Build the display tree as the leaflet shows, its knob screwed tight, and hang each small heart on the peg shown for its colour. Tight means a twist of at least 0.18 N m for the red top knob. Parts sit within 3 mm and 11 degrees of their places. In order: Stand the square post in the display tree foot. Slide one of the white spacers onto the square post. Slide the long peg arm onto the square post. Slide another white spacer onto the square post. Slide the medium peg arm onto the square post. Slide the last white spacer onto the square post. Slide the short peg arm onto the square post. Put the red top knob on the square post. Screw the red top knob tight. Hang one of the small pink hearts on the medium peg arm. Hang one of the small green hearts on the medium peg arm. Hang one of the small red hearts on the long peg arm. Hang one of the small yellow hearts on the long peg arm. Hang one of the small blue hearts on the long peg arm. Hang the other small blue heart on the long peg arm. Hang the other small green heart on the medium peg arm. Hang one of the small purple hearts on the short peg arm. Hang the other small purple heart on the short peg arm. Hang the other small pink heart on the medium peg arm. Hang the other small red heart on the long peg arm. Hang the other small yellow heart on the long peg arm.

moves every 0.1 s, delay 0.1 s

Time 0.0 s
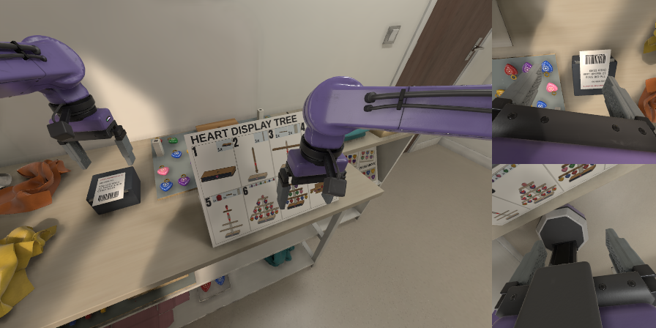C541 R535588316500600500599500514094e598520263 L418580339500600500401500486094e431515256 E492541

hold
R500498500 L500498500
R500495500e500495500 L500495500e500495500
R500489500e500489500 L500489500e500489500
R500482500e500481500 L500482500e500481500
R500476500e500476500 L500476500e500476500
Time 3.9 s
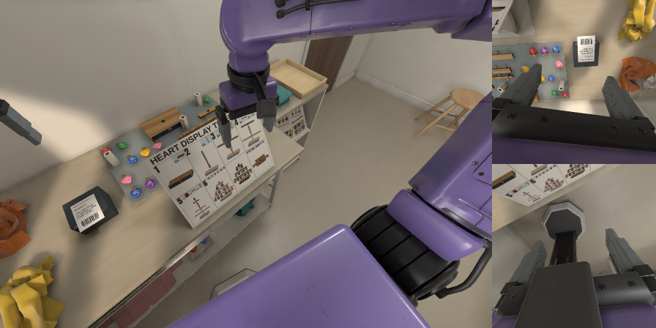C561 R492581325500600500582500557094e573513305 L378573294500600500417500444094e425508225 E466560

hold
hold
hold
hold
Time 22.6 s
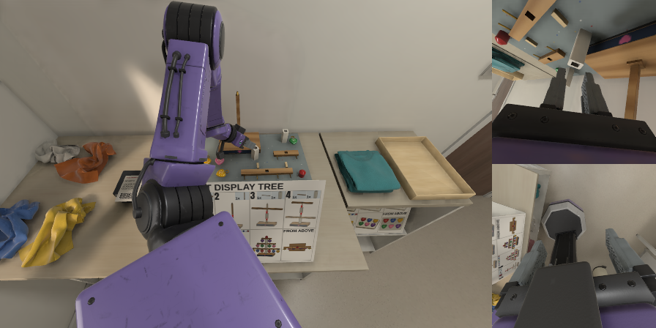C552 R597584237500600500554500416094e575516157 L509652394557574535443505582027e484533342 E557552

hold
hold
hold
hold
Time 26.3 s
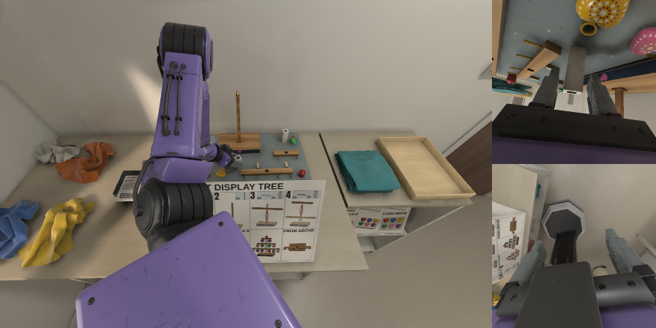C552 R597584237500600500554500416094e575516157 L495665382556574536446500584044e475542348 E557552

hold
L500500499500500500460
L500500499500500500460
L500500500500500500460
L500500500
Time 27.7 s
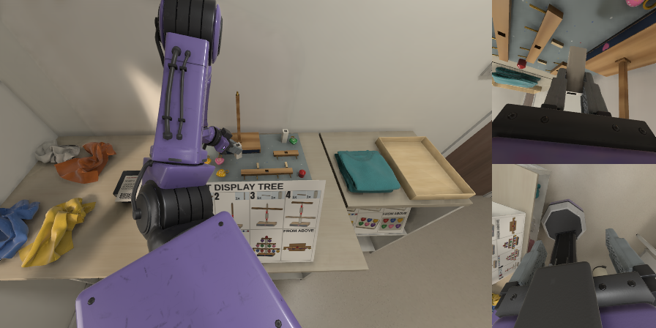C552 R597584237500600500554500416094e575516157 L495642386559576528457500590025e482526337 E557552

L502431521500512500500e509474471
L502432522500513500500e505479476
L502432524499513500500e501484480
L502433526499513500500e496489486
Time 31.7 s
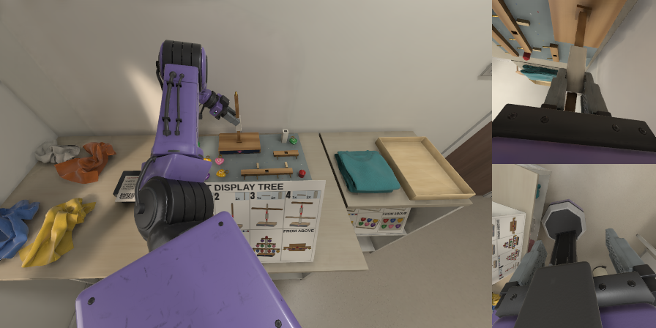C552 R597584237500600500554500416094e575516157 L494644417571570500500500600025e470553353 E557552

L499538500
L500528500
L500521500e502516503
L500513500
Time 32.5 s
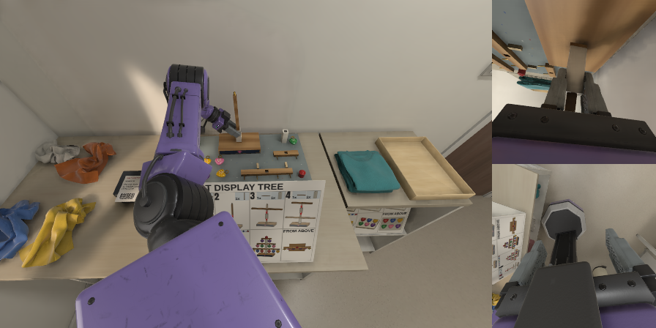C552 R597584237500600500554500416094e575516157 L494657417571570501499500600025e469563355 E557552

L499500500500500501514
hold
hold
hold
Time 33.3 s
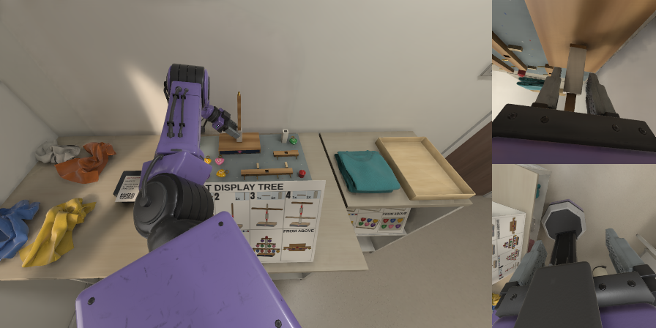C552 R597584237500600500554500416094e575516157 L494656417570571500499500600039e469563355 E557552

L470483491483483501500
L481484482472471501500
L497487471463461502500e514467492
L508491463460457503500e522464490
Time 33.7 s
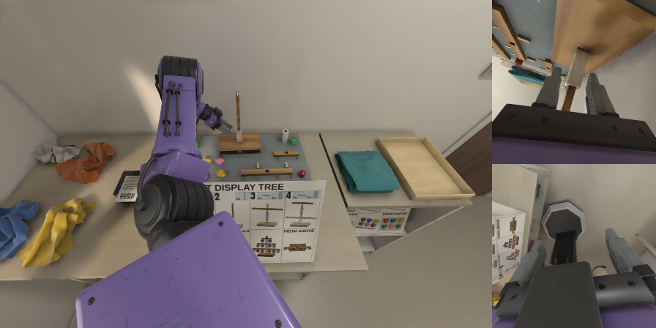C552 R597584237500600500554500416094e575516157 L486651413569572501472525593039e468555353 E557552

L516495458459456503500e527465488
L521498454459456502500e527467487
L524500452460456502500e527470486
L527502450460456502500e526472485
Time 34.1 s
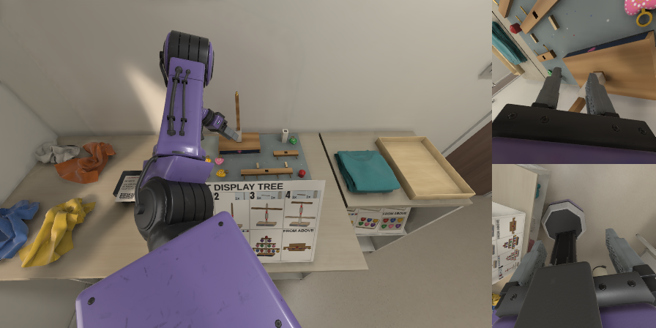C552 R597584237500600500554500416094e575516157 L492650398567575502433558547039e476544349 E557552

L529504449461455502500e525475484
L531505448461455502500
L532507448462454502500
L533508449462455502500
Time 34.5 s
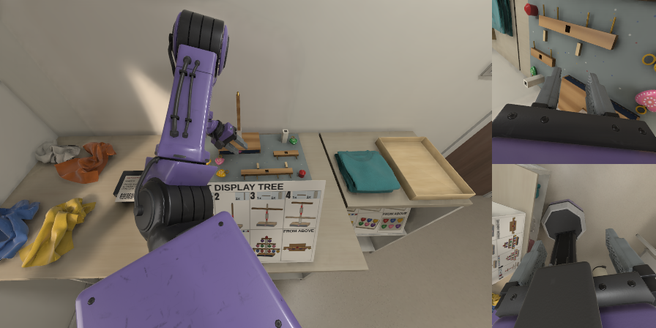C552 R597584237500600500554500416094e575516157 L502652381564577502425563479039e484535344 E557552

L532510450463454502500e515486487
L531511452463454502500e512489489
L529512454464453502500e508493492
L528513458464453502500e501496497
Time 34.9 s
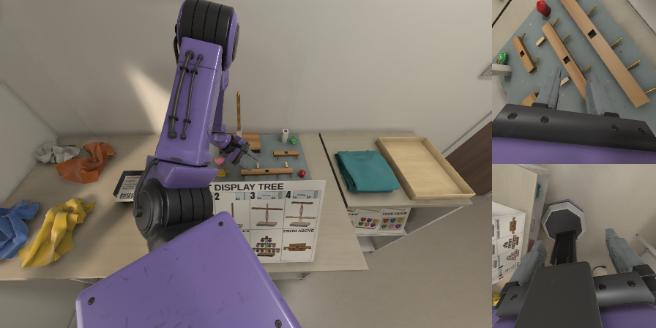C552 R597584237500600500554500416094e575516157 L512655365560580502451539422039e488531340 E557552

L523515465465452502500e496501502
L518516473467454501500e492505506
L510513484477467501500
L505507492
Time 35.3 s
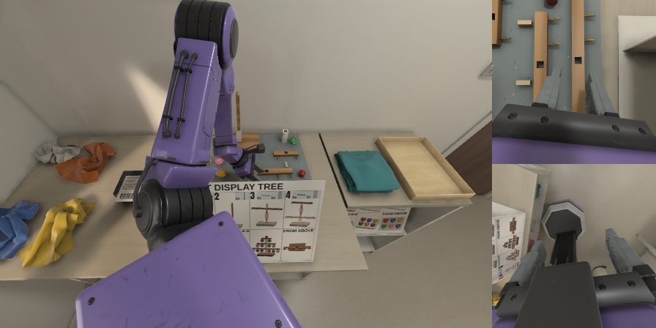C552 R597584237500600500554500416094e575516157 L519660355558582503499504400039e486532341 E557552

L502502497496495500500
hold
L500499500
hold
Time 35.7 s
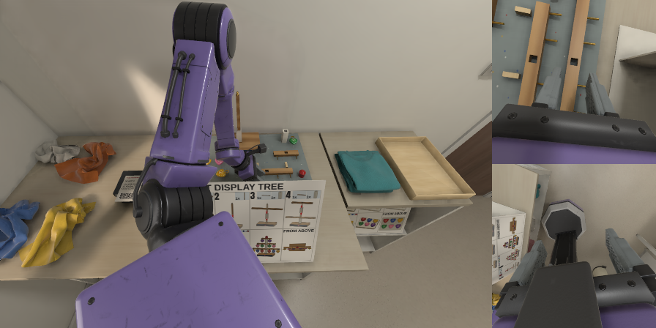C552 R597584237500600500554500416094e575516157 L520661354558582502504500400039e486533341 E557552

hold
L503512501500500500503
L506523501
L508530500
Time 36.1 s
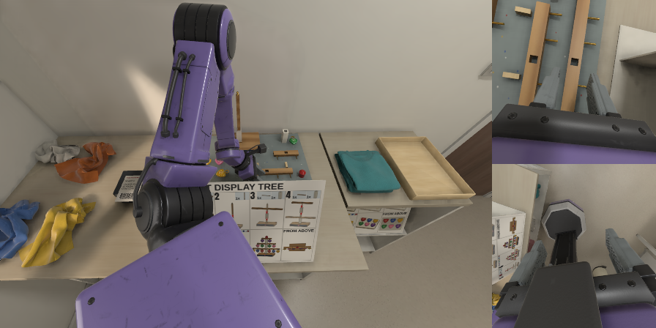C552 R597584237500600500554500416094e575516157 L520664355558582502504500400042e486535343 E557552

L508528501
L507522500
L506517500
L503511499
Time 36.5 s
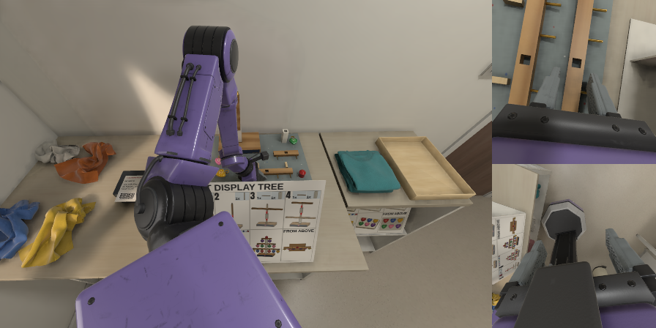C552 R597584236500600500554500416094e575516156 L523672354558582502504500400042e486543347 E557552

hold
hold
hold
L500500500500500500460
L500500500500500500460
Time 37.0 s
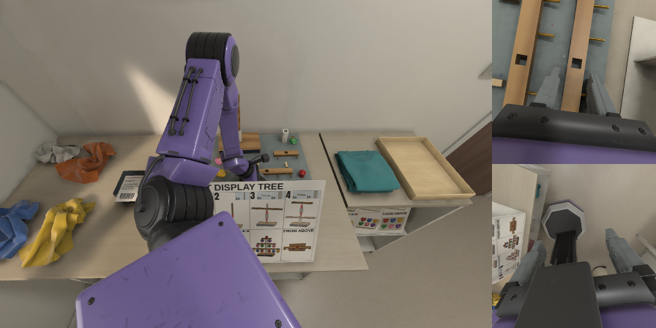C552 R597584237500600500554500416094e575516157 L523673354558582502504500400042e487545348 E557552

L500500500500500500460
L500500500500500500490
L500500500500500501490
L500500500500500501490
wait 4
L499487501e502487493
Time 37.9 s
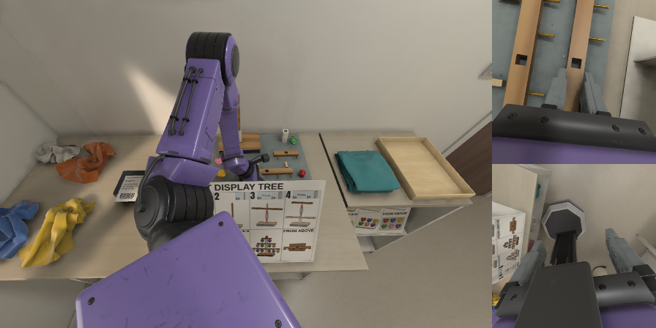C552 R597584237500600500554500416094e575516157 L523673355557582502504500400025e487545348 E557552

L497472504e500474486
L491455512e495459477
L483445520e492454471
L476440529500500499500e493455467
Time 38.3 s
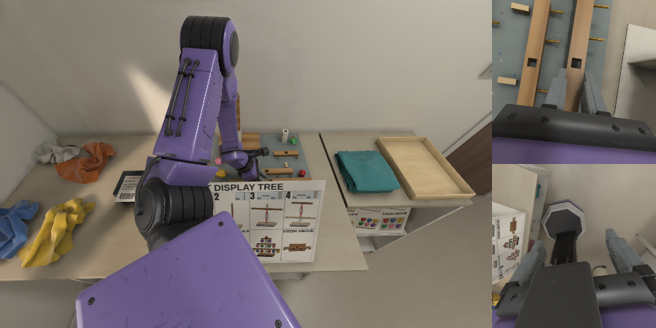C552 R597584237500600500554500416094e575516157 L521662358557582502504500400025e486534342 E557552

L472439535e497460466
L470440538e500467469
L469442540e500474473
L469443541
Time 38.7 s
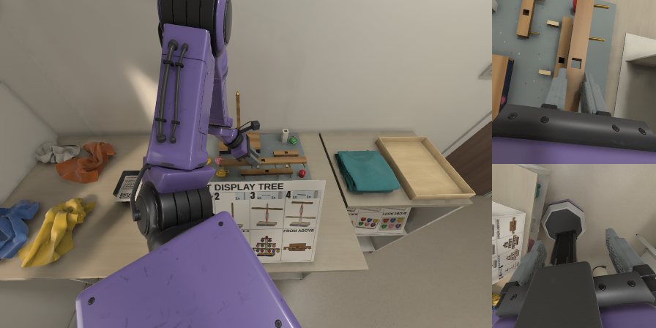C552 R597584237500600500554500416094e575516157 L511642370558582503504500400025e485521331 E557552

L468443542
L468444543
L467444544
L468446546e489498499
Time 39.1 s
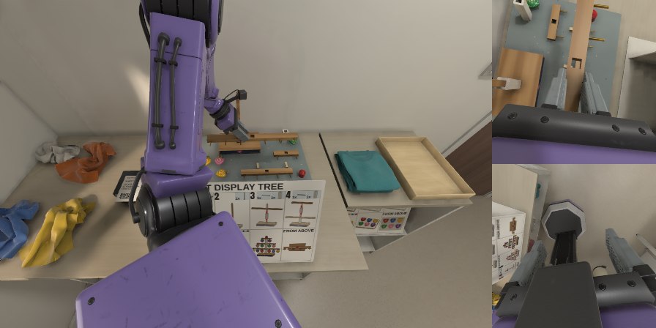C552 R597584237500600500554500416094e575516157 L501623384558582502504500400025e482517326 E557552

L469447547e494503505
L471449548e496508510
L473453548e491510514
L479461545
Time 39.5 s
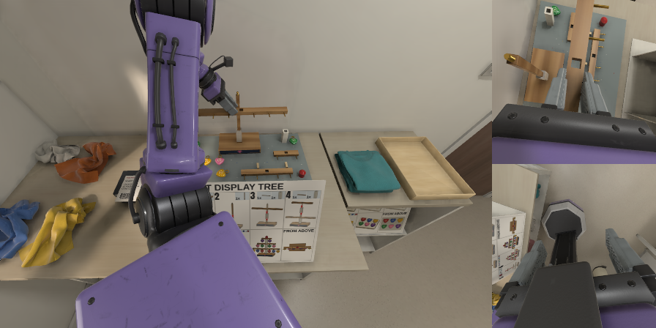C552 R597584237500600500554500416094e575516157 L491605400557582502504500400025e480518329 E557552

L486471539
L492483526
L497492514
hold
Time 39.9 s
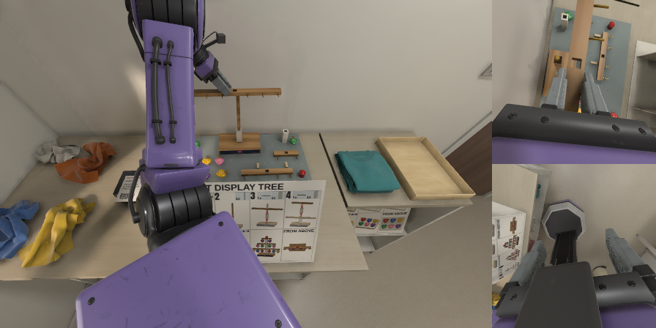C552 R597584236500600500554500416094e575516156 L487598410557582502504500400025e476522333 E557552

L501499500
hold
hold
L503501510
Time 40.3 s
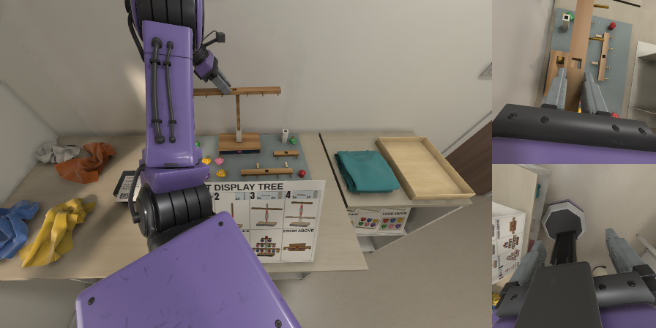C552 R597584237500600500554500416094e575516157 L487598410557582502504500400025e475522333 E557552

L507502518500499499500
L508506521
L507510516500499498500
L503514509
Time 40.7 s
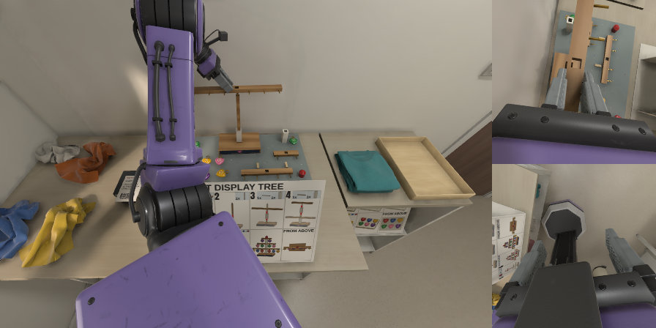C552 R597584236500600500554500416094e575516156 L489600416558581502505500400025e475526337 E557552

L501515503500500499500
L500516500
L500515499
L500511499
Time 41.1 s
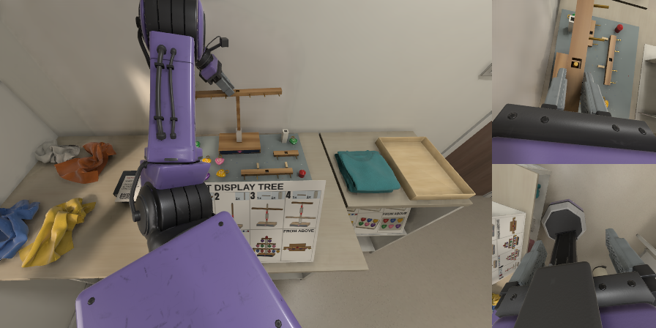C552 R597584237500600500554500416094e575516157 L489605417559581502505500400025e474529340 E557552

L500506500
L500502500
hold
hold
L500517499e505507505
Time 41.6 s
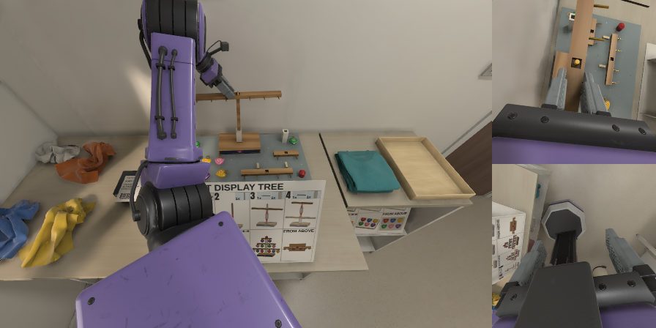C552 R597584237500600500554500416094e575516157 L489607417559581502505499400025e474529340 E557552

L500536500
L500557500
L500567501
L499570500
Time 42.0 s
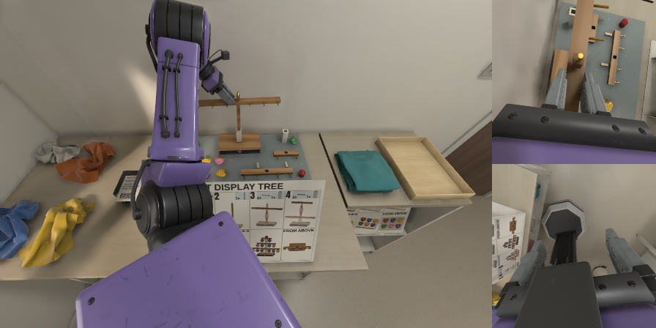C552 R597584237500600500554500416094e575516157 L489619417559581502504499400025e475536345 E557552

L499567499e499535519
L500556499
L500545499
L500534500
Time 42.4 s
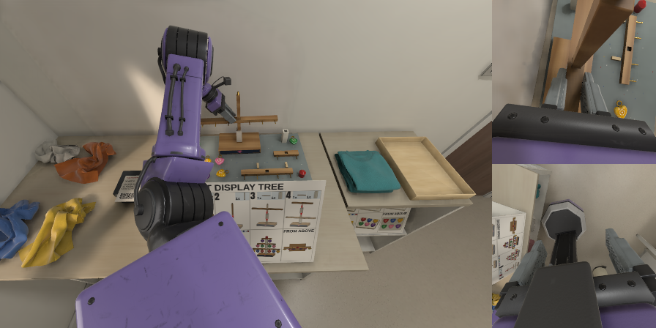C552 R597584236500600500554500416094e575516156 L490640417559581502504499400025e474547350 E557552

L500525500
L500515500
hold
hold
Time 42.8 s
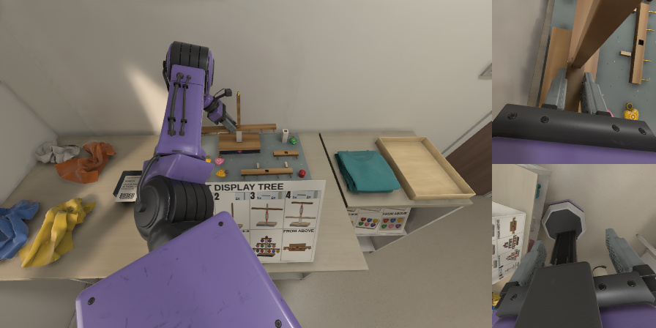C552 R597584237500600500554500416094e575516157 L490648417559581502504500400025e473551352 E557552

hold
hold
hold
L500503500499500501514
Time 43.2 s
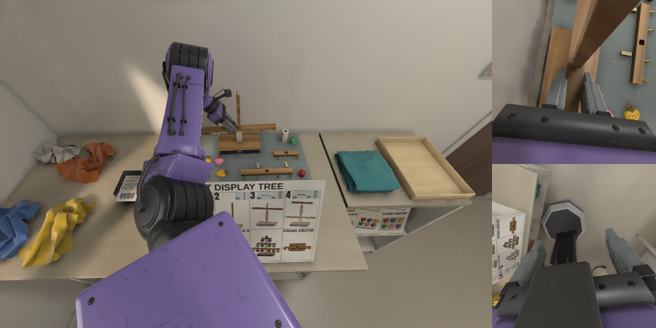C552 R597584237500600500554500416094e575516157 L489648417559581503505500400025e473551352 E557552

hold
hold
hold
hold
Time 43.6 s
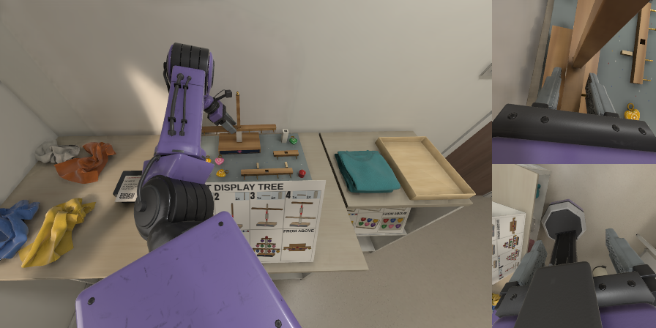C552 R597584236500600500554500416094e575516156 L489649417558581502505499400039e473552352 E557552

hold
hold
hold
L493487497502504502500
L484475494504510504500
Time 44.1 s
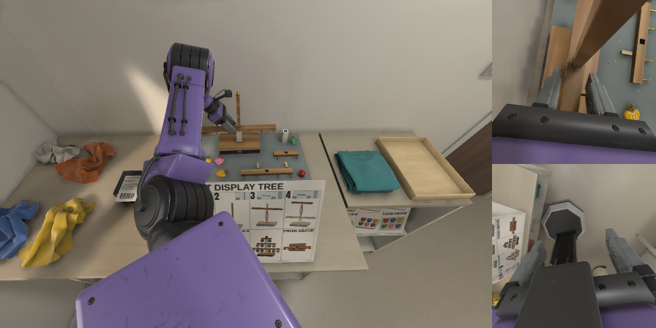C552 R597584237500600500554500416094e575516157 L489649417558581502505499400039e473551352 E557552

L469472488507523508500
L456480483509535512500e501489495
L444491480510544514500e500498499
L438499481509548514500
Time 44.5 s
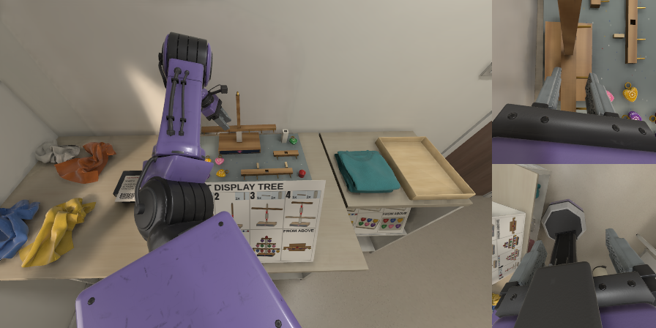C552 R597584237500600500554500416094e575516157 L479641413550587495478507403039e473546350 E557552

L434505482507550512500
L432507483505551511500
L432509483502551509500
L432511484500551508500
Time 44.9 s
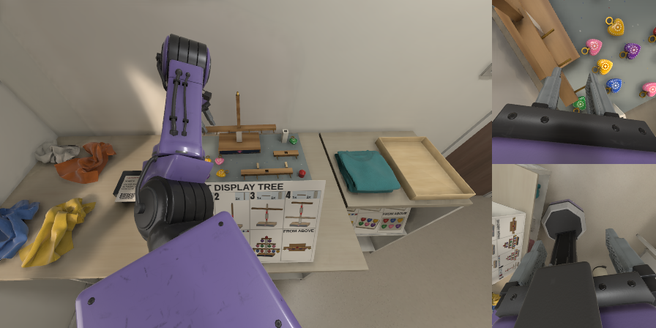C552 R597584236500600500554500416094e575516156 L457642407530593480428508431039e470550351 E557552

L436514485497551506500
L439517487495552505500e489530507
L447520489492552503500
L456522491490549502500
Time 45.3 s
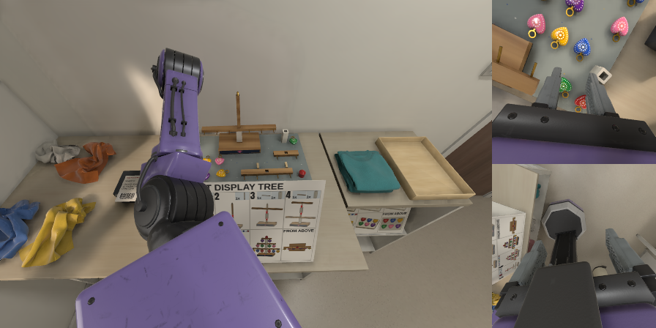C552 R597584237500600500554500416094e575516157 L437647403507594466402502483039e465559354 E557552

L472516494492535501500
hold
hold
hold
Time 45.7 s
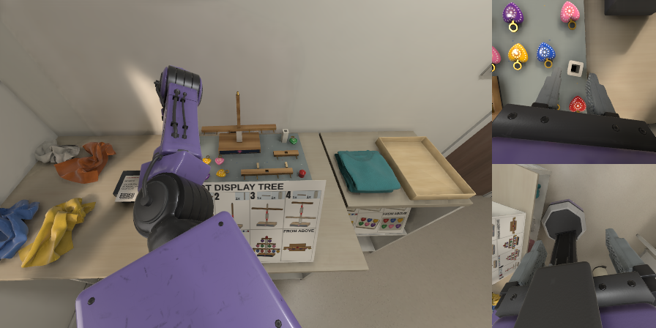C552 R597584236500600500554500416094e575516156 L427652401492591459402501520039e464565355 E557552

hold
hold
L499513497500500501505
L498524493500499501500
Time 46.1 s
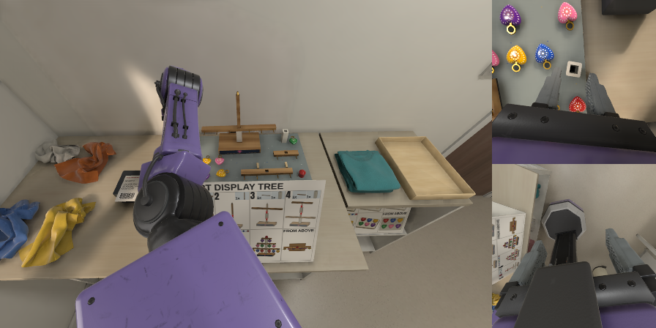C552 R597584237500600500554500416094e575516157 L427651401492591459402500521039e464565355 E557552

L498531491
L498529492
L499525494
L499520495
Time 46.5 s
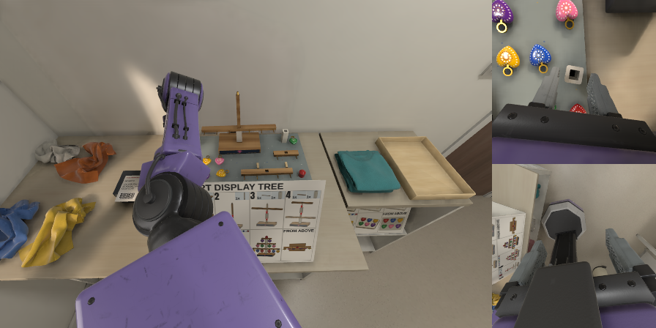C552 R597584237500600500554500416094e575516156 L427661398491590458402499520044e463570355 E557552

L499512497
hold
hold
hold
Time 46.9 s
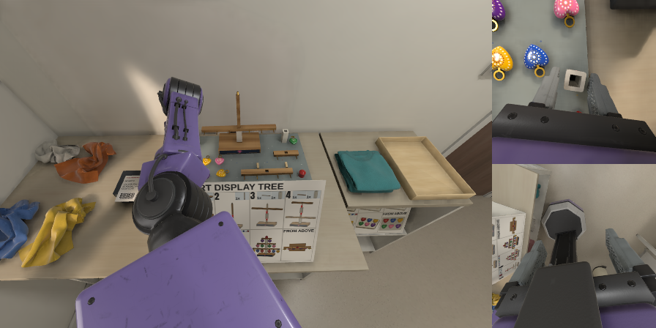C552 R597584237500600500554500416094e575516157 L426665397491591459402499520044e463572355 E557552

L500500500500500500460
L500500500500500500460
L500500500500500500473
hold
